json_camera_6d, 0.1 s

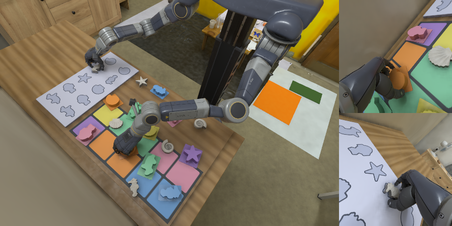R -405 -255 1013, -6 53 85, -97 -25 8, 30, tips 15 16 125, 15 77 125, 7 44 74, -10 40 66, -21 39 60. L -183 147 782, -6 53 84, 85 -41 32, 42, tips 16 -7 124, 15 -86 125, 6 -44 63, -10 -41 57, -22 -41 52. Base. Camera 783, 6 -53 -84
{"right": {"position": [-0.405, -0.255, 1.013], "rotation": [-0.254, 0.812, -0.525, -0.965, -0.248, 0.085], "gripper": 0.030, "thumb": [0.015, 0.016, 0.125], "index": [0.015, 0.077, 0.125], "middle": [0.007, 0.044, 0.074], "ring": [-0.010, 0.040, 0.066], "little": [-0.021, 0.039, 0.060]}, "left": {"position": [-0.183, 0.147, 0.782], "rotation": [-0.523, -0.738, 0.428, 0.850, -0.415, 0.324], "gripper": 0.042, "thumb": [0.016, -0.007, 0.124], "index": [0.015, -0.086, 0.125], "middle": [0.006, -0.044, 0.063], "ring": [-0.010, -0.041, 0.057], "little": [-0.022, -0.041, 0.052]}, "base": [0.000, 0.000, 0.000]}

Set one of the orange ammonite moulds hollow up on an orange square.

{"right": {"position": [-0.405, -0.257, 1.010], "rotation": [-0.255, 0.812, -0.525, -0.965, -0.248, 0.085], "gripper": 0.029, "thumb": [0.015, 0.016, 0.125], "index": [0.015, 0.077, 0.125], "middle": [0.007, 0.044, 0.074], "ring": [-0.010, 0.040, 0.065], "little": [-0.021, 0.039, 0.060]}, "left": {"position": [-0.182, 0.145, 0.778], "rotation": [-0.523, -0.738, 0.427, 0.850, -0.415, 0.324], "gripper": 0.028, "thumb": [0.016, -0.024, 0.123], "index": [0.016, -0.070, 0.124], "middle": [0.006, -0.045, 0.062], "ring": [-0.010, -0.041, 0.057], "little": [-0.021, -0.041, 0.051]}, "base": [0.000, 0.000, 0.000]}
